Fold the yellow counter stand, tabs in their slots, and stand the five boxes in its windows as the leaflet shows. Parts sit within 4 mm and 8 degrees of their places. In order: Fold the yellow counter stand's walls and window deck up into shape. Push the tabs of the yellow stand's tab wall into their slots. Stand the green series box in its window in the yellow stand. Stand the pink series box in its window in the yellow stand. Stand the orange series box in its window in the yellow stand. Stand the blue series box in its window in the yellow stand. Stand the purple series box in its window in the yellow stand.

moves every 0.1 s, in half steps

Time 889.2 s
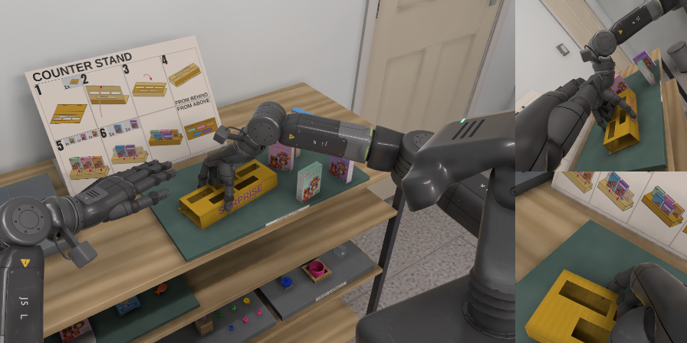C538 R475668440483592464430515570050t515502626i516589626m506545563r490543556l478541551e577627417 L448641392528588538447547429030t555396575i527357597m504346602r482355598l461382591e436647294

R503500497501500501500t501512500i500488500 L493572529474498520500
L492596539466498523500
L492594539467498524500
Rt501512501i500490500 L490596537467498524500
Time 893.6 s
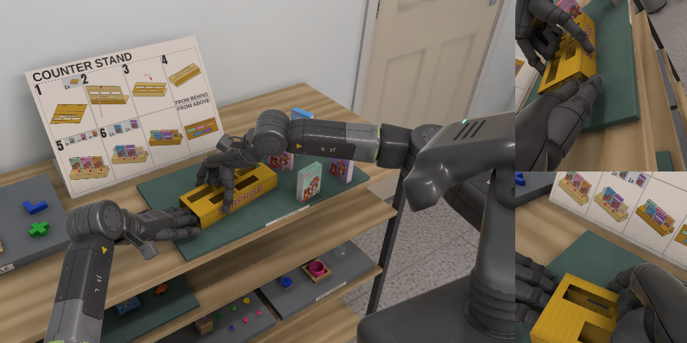C538 R473667438475593472433504574053t513499624i514591625m506545563r490543556l478541551e581626420 L452681410506599510443512419030t555396575i527358598m504346601r482356598l461379588e438658314

R492496490502504504500t502498501i501502500 Lm503514514
R503498497501500501500t502499501i501501501 L504514496494502500500m502515514r499501501
R503500500499500499500t502499501 L504512496500502497500m502515514
R501500499499500499500t501498500i500500501 L500510494504502496500
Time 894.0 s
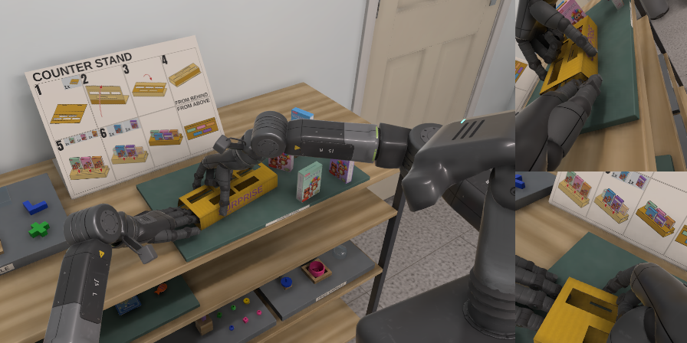C538 R473667438474593473434504575060t515495625i515595626m506545563r490543556l478541551e580625419 L452681410509599514443517420028t555396575i526359599m504348603r482357599l461379588e438659312

R503498497501500501500t501500500m500499511r500497510l501498509 L495504490504500496500i500499499r500499499
R504498498500500500500t500507501i500494501m500499510r500497509l501498508 L485502481503500497500i500498498r501498498
R503498503497502497500t499511502i500490501m500500504r500499504l500499503 L475500472501500499500m501510509
R501500501496500496500t498510501m500500497r500500497l500500498 L461498462i500498498m500509508
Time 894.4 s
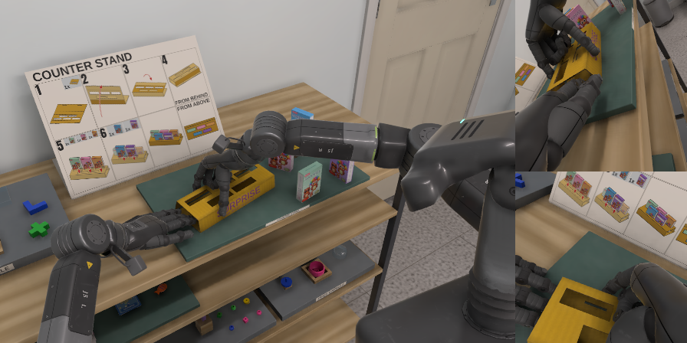C538 R472667438475593472434505575057t515497625i515593626m506544571r490541563l479540557e580625419 L449681407513597518443522421026t555396575i527357598m507353609r482355597l461379588e438659308

R501502501496500496500m500500497r500500497 L455494457i500499499m499507506
R503502500494500495500m500500497r500500497l501501498 L457480458497502500500m498503502
R503502500494500495500t500507501m500500497r500501497l501501498 L467464462501502499500m498500500
R503502500494500495500l501501498 L481436467508504494500m498496497
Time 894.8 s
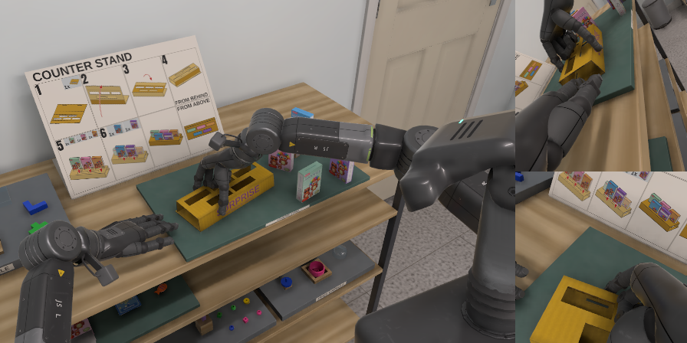C538 R472668438478592468434510575054t514499625i515592626m506544567r490541559l479540554e578625418 L441676399514597519443523421025t555396575i527357597m505357612r482355597l460379588e437656302

R503502500496500496500m500500497r500501498l500501498 L494414471512504489500m499491492
R501502499496500496500 L503400473516506488500m499492492l500501500
L507396477518506486500m500494493
R503502500497500497500m500501498r499501498l500501498 L509396478518508486500
